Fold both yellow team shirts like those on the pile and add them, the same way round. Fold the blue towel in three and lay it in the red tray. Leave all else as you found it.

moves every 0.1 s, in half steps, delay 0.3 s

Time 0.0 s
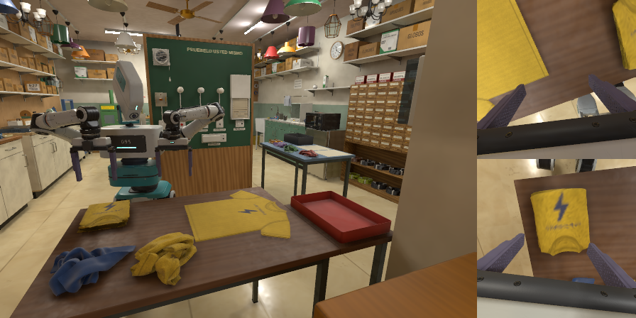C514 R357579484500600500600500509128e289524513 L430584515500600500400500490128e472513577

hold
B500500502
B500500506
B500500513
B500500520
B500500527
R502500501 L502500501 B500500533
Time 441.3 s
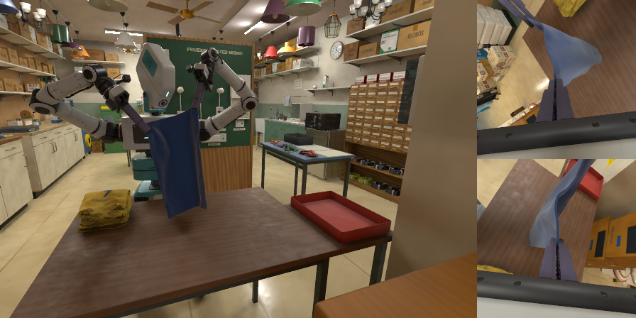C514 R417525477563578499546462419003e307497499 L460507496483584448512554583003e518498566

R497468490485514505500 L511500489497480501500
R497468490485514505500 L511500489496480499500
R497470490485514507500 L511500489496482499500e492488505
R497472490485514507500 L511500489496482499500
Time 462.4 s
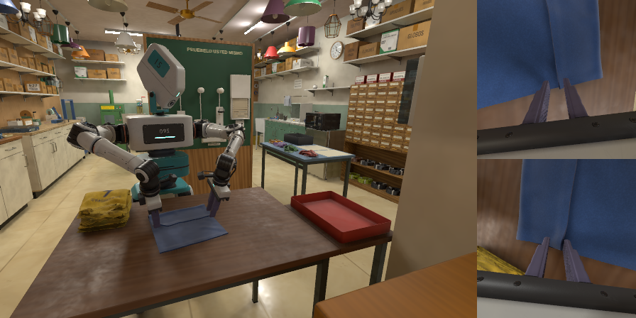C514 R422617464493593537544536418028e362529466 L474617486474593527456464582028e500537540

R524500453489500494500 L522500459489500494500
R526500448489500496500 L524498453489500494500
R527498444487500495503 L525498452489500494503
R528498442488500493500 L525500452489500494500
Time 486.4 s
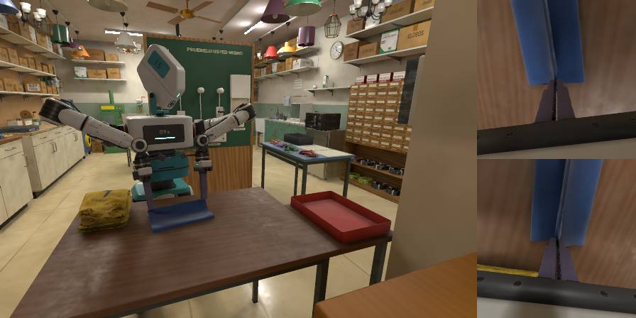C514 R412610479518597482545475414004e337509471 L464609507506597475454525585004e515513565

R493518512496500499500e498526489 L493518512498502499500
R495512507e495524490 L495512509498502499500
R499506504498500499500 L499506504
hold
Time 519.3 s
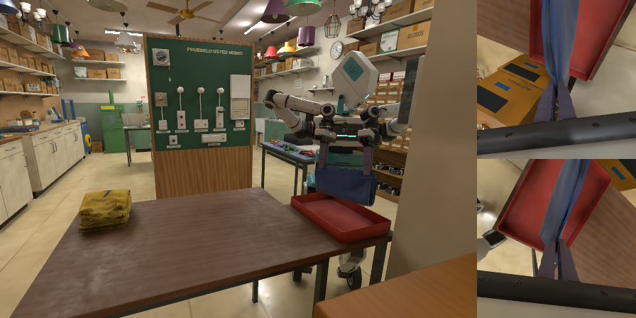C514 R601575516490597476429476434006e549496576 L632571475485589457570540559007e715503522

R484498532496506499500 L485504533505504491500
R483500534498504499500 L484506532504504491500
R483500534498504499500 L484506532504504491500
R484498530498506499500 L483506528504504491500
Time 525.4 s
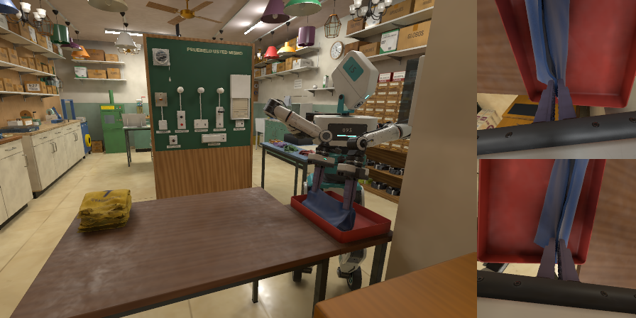C514 R598605518482595476409474468006e550508564 L615605470483595472591526533007e694528517

R517520506 L518520504
R519520507501500496500 L518520504501500496500
R519520505501500496500 L519520505
R518520504501502496500 L519520507501500496500
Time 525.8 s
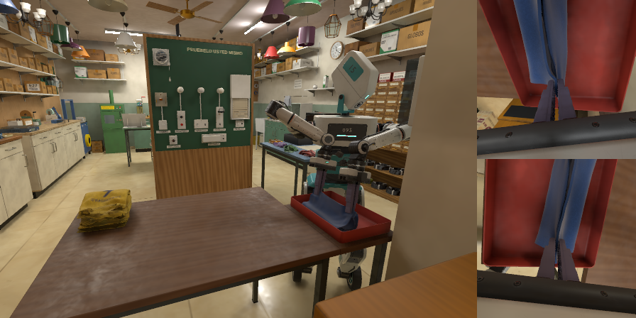C514 R601609519483596476409476467006e551509562 L618609470485595473591524533007e696529516

R517520506501500496500 L517520506
R515518506501500496500 L515518506501502496500
R513516505501500496500 L514516503
R509514504 L510514502500500496500e497498501
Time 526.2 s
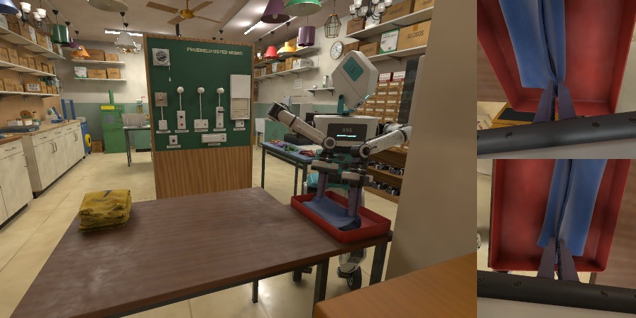C514 R605613520485596477408478467006e553512558 L622613472487596474592522534007e699530515

R507512503501500498500 L507512503e495494502
R505512504 L506510502
R505510504501500498500 L506510502501502498500
R506508502e503498497 L506508502
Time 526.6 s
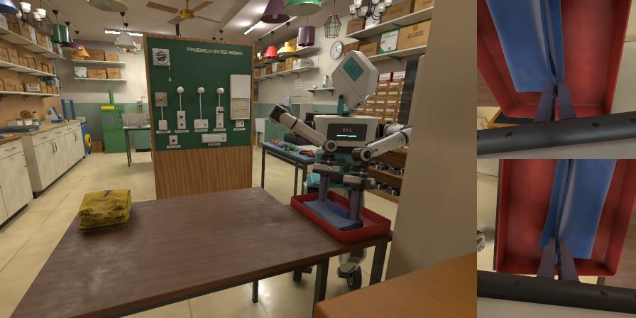C514 R608617521488597478408480467006e554515556 L625617473490596474592519534007e699530515

R504508501501502496500 L504508501501500496500
hold
hold
hold
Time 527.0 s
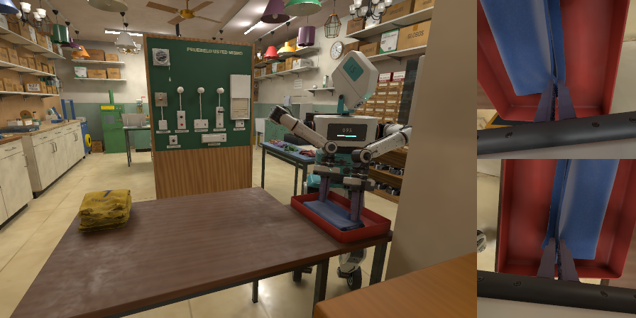C514 R609619521489597478408482467006e555515555 L626619473490596474593519533007e699531515

R502500501501498498506 L504502501501500496505
R504500501501500496509 L504502501502500494508
R506500502502500494500 L506502502502500494500
R506500502503500493516 L507502503503500493515
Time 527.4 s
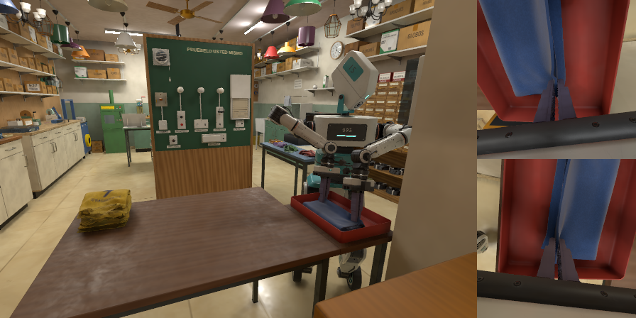C514 R609620521490597478407483467006e554515556 L626619473491596475593518534007e699531515

R507498503503500493500 L510502502503500493500
R509498504503500493500 L507498503502500494500
R511498504503500493500 L509498504503500493500
R513498505503500493500 L511498504503500493500
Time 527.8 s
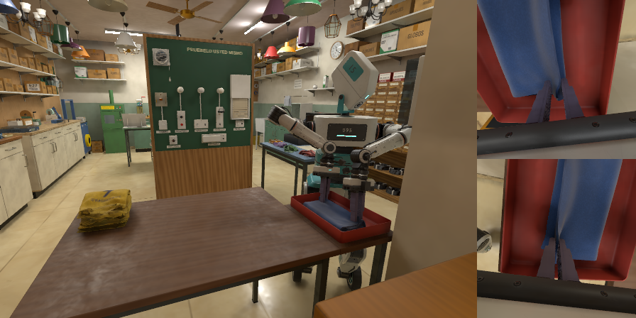C514 R610619522494598479407487467006e552516557 L627619474495597476593513534022e697531515

R516500504503500493500 L514500507503500493500
R518500504503500493500 L519500507503500493500
R517500506503500493500 L517498506503500493500
R515498506503500493503 L517498506501500492503
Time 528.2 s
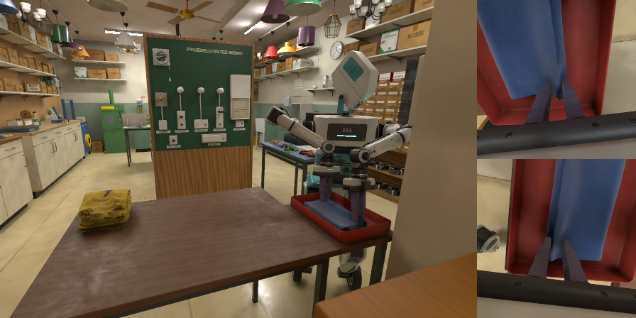C514 R613619523499598482406493467022e551517558 L630619474500598478594507534022e696531516

R513498505503500493500 L513498505501500492500
R509498504503500493500 L509498504503500493500
R503492503 L501492503504500495500
R497482503501500498500 L496484505
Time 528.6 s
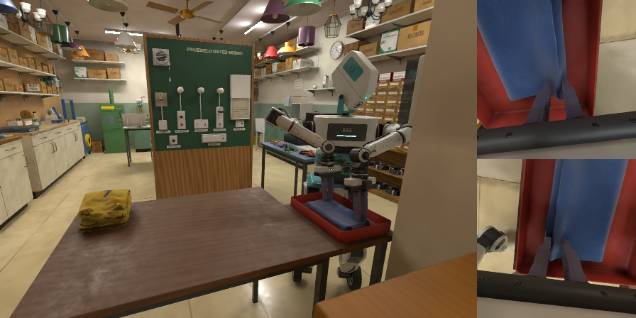C514 R616619524504599484406499467022e550518558 L633619476506598480594502534022e696531516

R492472505 L492470505501500498500
R488464508501500498500 L489462507
R488460508e483476528 L488462508
R488462508 L488464508
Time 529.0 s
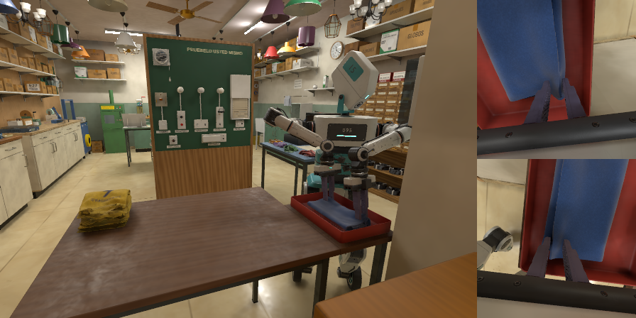C514 R616616525507599485406502466025e548517561 L634616477509598482594498534025e694529516

R492470505 L491470507501500498500
R494480504501500498500 L494480504
L496490500
hold
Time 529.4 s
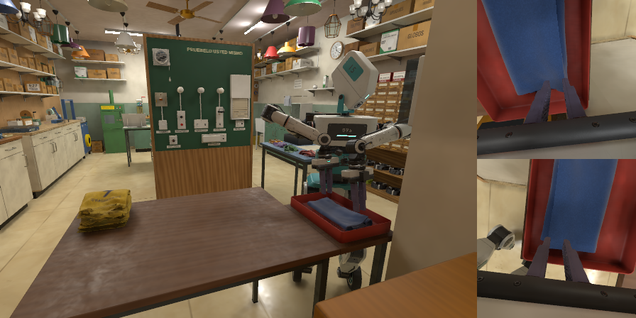C514 R614609526508598485406503467025e545514565 L631609478509598482594498534025e693527517

R500500500
hold
L500500500500500500509
L502502494496500499500
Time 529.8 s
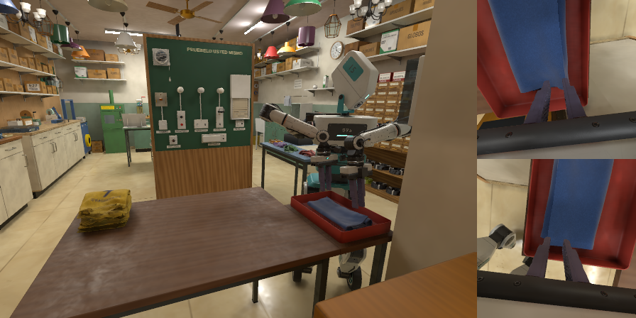C514 R613606527509598485406504467025e544513567 L630606479510598482594497534025e692526518

L502506488494500500516e499494502
L503510482494500500500
L504514474494500500508
L506518468494500500500
L504520465494500500507
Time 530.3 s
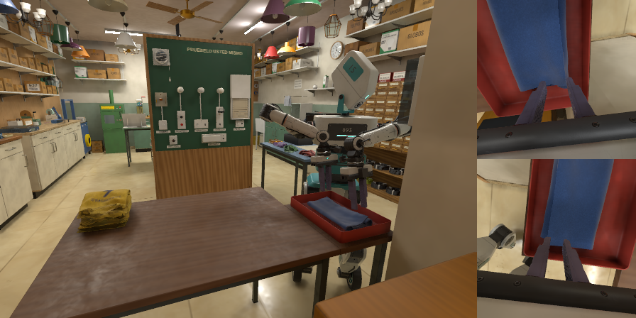C514 R613606527509598485406504467025e544513567 L631607476510597479594497534041e692525518

L504520467492500499500
L504522472492500499507
L502520477493502502500
L501518485493502502500
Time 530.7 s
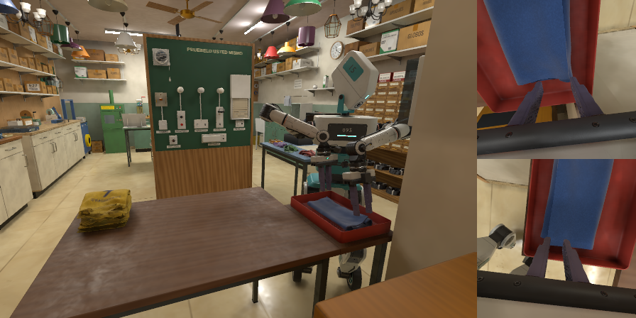C514 R613606527509598485406503467025e544513567 L632611469511596474594499535056e690529518

L503518493
L501518496
L501520498
L500520500
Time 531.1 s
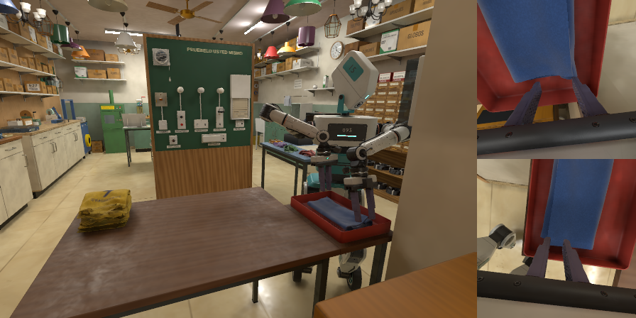C514 R613606527509598485406503467025e544513567 L632615466510595470594500534063e690531518

L500520500
L498516499
L498512499e490500503
L499508502e493498502
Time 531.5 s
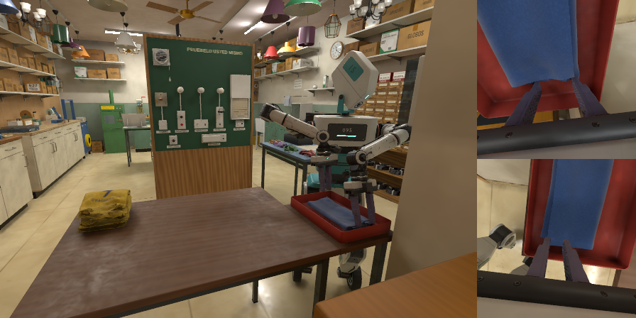C514 R613606527509598485406503467025e544513567 L632620466510595470594501534063e690534517

L499504502
hold
hold
L500504500500500500505
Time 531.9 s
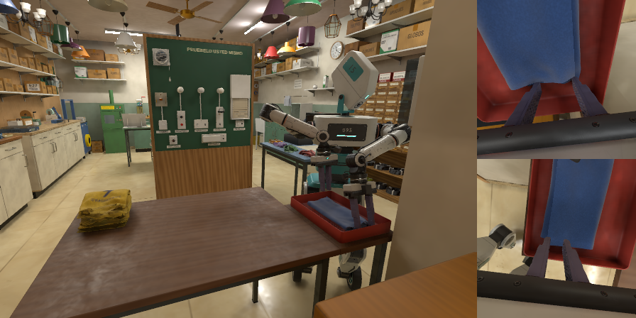C514 R613606527509598485406503467025e544513567 L632621466511595469594500534063e689534518

L498504499500500500509
L496504499
L494504498500500500513
L494504498
L494504498500500500504
L493504497
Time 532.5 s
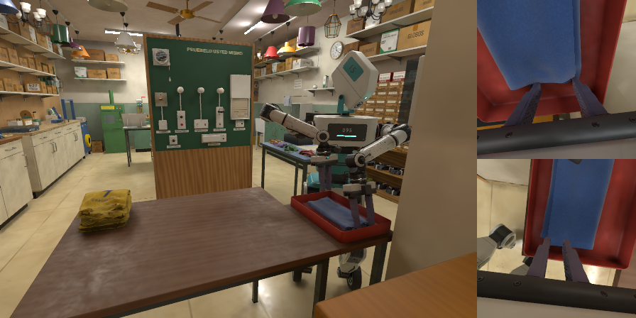C514 R613606527509598485406503467025e544513567 L632621465511595469594500534071e689534518

L494504498502500501505
L496504499
L496504499
hold
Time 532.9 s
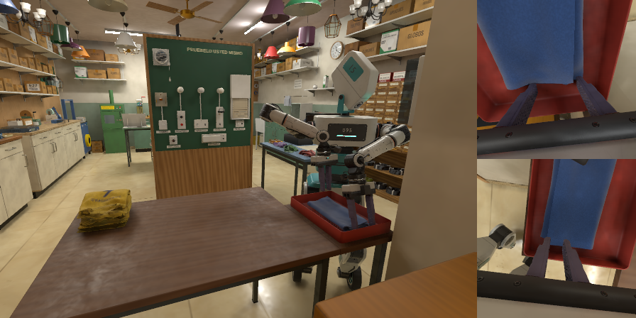C514 R613606527509598485406503467025e544513567 L630621465511594469594500534084e687536519

hold
hold
R497496501500500500506 L499496502
R493492502500500500510 L499486502
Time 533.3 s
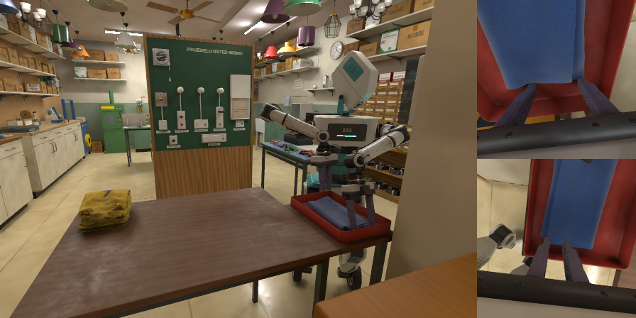C514 R613606527509598485406503467025e544513567 L630621464511595470594500534084e686536519

R490488505 L499476502
R487484506500500500515 L499466502
R486482508 L499462504
R484482509502500501507 L500462506
R481482510 L495468513
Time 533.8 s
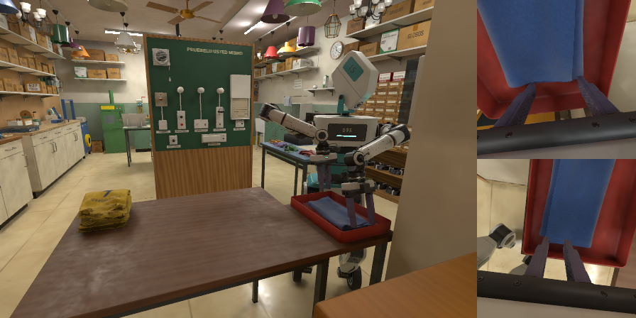C514 R612604528509598485406503467040e542513570 L630618465511595470594500534084e687533519

R479482511499500502508 L490470522
R476480512 L482474536e491474507
R475480514499500502507 L474474546
R475480514 L472474552502500501500
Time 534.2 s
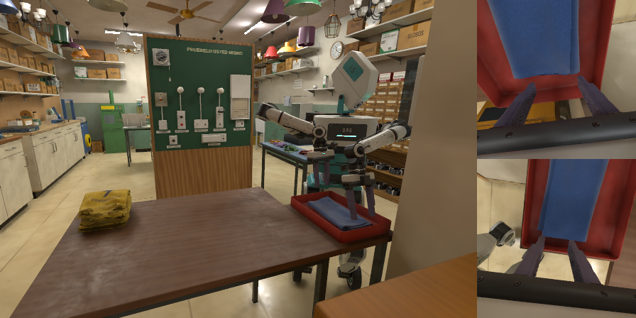C514 R609600529509599485406504466047e539512574 L629611466510595470594501534084e688530519

R475480514502500501508 L472474552
R478480513 L474472548
R478480513499500502503 L478470543503500499500
R479478511e492494527 L481466533
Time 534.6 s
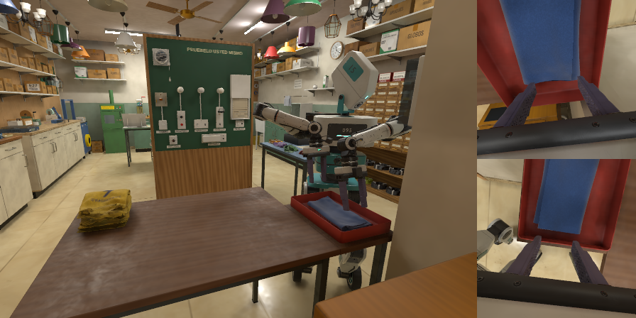C514 R603595533508598485406502466070e535513583 L624604477510595470594501534084e686523521

R482476508499500502504 L484462526502500501500
R482476508 L483456523
R481476510501500503503 L483454522e487474517
R482476508 L485454518502500501500
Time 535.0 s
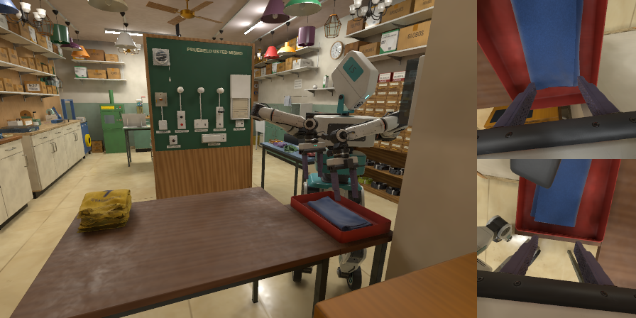C514 R598591535507598484406501466077e532512589 L619597485510595471594500534084e683519524

R485478507499500502504 L490458515
R490484505 L491470512
R494490504 L493480508502500501500
R496496500 L497490503
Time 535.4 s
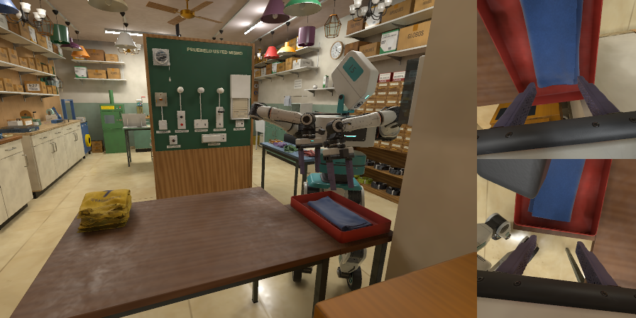C514 R594585537506599484406500466084e530513594 L615587490510595472594501534084e681514526

hold
hold
hold
hold
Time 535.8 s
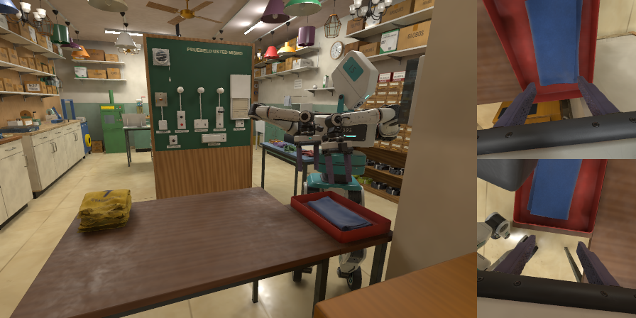C514 R593583538506599484406500466084e530513595 L614583491509596473594501534084e681513527

hold
hold
hold
hold
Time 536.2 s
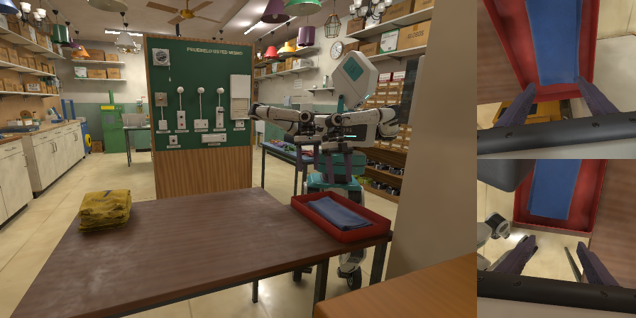C514 R593583538506599484406500466084e530513595 L614583491509596473594501534084e681513527

hold
hold
hold
hold
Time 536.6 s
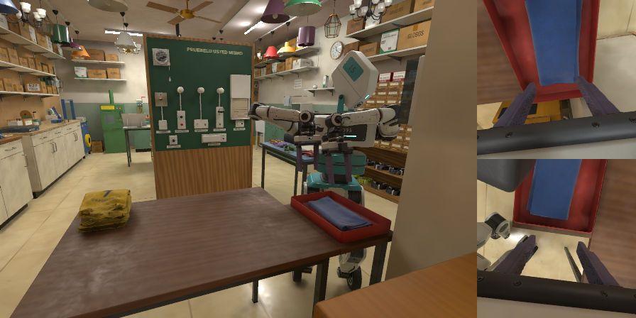C514 R593583538506599484406500466084e530513595 L614583491509596473594501534084e681513527

done
